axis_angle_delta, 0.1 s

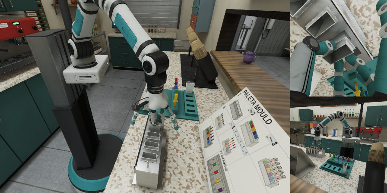R 463 -419 151, 3 2 -100, 24 97 3, 24, tips 0 -20 146, 90 -29 145, 11 16 146, -11 16 147, -89 -29 145. Base. Camera 403 -874 561, 3 84 -54, 100 -4 0

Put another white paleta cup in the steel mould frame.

position: 0.0 0.0 -2.2; rotation: -0.81 -0.58 -0.08 0.2; gripper: 0.8; thumb: 0.0 0.9 -0.4; index: 0.0 0.0 0.0; middle: -0.1 -1.0 -0.5; ring: 0.0 -0.9 -0.3; little: 0.0 0.0 0.0
base: 0.0 0.0 0.0
